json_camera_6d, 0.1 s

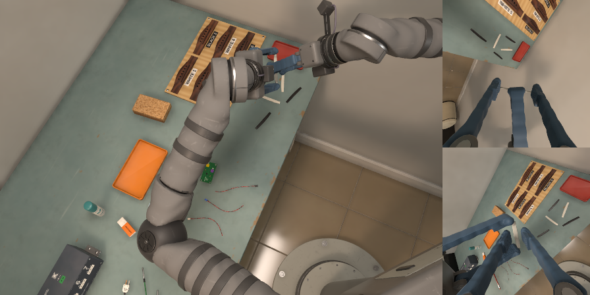R 137 -192 905, -56 4 83, 81 -21 55, 22. L 120 -188 902, 43 -26 87, -8 -96 -25, 68. Camera 1071, -8 -36 -93
{"right": {"position": [0.137, -0.192, 0.905], "rotation": [-0.199, -0.977, -0.082, 0.807, -0.211, 0.552], "gripper": 0.022}, "left": {"position": [0.120, -0.188, 0.902], "rotation": [-0.901, -0.034, 0.433, -0.084, -0.965, -0.250], "gripper": 0.068}}

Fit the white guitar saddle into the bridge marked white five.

{"right": {"position": [0.140, -0.193, 0.901], "rotation": [-0.199, -0.977, -0.083, 0.807, -0.211, 0.552], "gripper": 0.022}, "left": {"position": [0.120, -0.188, 0.902], "rotation": [-0.901, -0.035, 0.433, -0.083, -0.965, -0.250], "gripper": 0.065}}
